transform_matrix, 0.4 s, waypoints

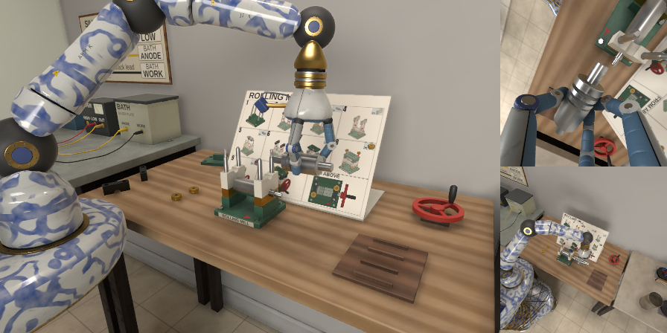R 397 -396 165, -8 2 -100, 100 -1 -8, 28, tips 0 -33 147, 8 15 141, -8 15 141. Base. Camera -169 -658 383, 77 54 -33, 56 -83 -4
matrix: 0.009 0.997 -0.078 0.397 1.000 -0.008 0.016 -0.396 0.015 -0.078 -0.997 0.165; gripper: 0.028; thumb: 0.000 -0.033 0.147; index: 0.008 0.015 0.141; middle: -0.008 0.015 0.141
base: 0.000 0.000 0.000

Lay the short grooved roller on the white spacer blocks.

matrix: 0.011 0.990 -0.139 0.436 0.999 -0.006 0.038 -0.256 0.037 -0.140 -0.990 0.190; gripper: 0.014; thumb: 0.000 -0.004 0.135; index: -0.002 -0.001 0.131; middle: 0.002 -0.001 0.132
